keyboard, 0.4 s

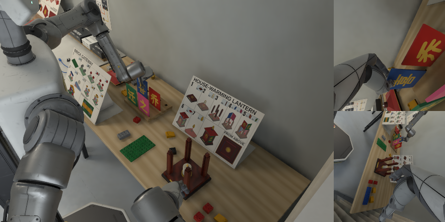R 52 698 348, 52 85 -4, -17 15 97, 104, tips 9 -10 133, 25 112 135, 7 113 135, -11 113 131. L -137 878 1248, -40 80 45, -75 0 -66, 0, tips 18 -44 132, 18 -57 133, 7 -48 69, -11 -45 61. Base. Camera 1031, 1 67 74, 100 -1 0

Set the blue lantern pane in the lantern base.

L> r80 ring 0 -1 0
